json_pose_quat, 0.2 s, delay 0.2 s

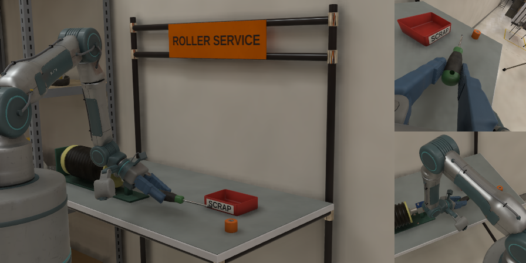R 517 -190 60, -3 -85 -52, -100 3 1, 31. Base. Camera -960 -972 573, 90 40 -18, 40 -92 -2
{"arm": {"position": [0.517, -0.190, 0.060], "rotation": [0.352, 0.611, -0.624, 0.337], "gripper": 0.031}, "base": [0.000, 0.000, 0.000]}

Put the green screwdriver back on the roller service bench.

{"arm": {"position": [0.516, -0.193, 0.028], "rotation": [0.358, 0.607, -0.623, 0.339], "gripper": 0.000}}
